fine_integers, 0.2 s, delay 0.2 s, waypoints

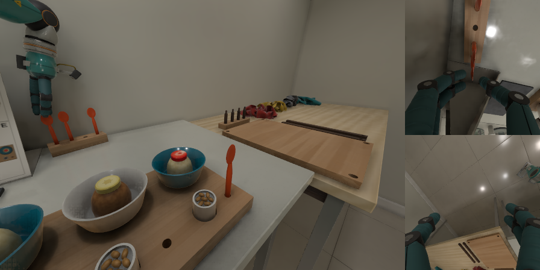R 271 -503 346, 20 -17 -97, -47 85 -25, 112, tips 0 -65 145, 12 64 147, -12 63 147. L 430 587 134, -24 7 -97, -32 -95 1, 21, tips 0 20 145, 12 -19 146, -12 -19 146. Base. Head 19 22. Camera 196 30 223, 88 31 -37, 33 -94 0
27128,-50322,34639,-7616,28739,-3250,11218,0,-6549,14540,1152,6417,14695,-1152,6340,14659,43026,58730,13381,-30413,5004,3873,2125,0,1968,14500,1151,-1865,14648,-1152,-1868,14639,0,0,0,3362,3841

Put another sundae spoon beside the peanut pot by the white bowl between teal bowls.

27139,-50303,34711,-7618,28741,-3253,11270,0,-6540,14545,1151,6429,14695,-1152,6375,14652,42967,58724,11372,-30460,4790,3843,2089,0,1979,14498,1152,-1874,14643,-1151,-1877,14634,8,4,2,3348,3841
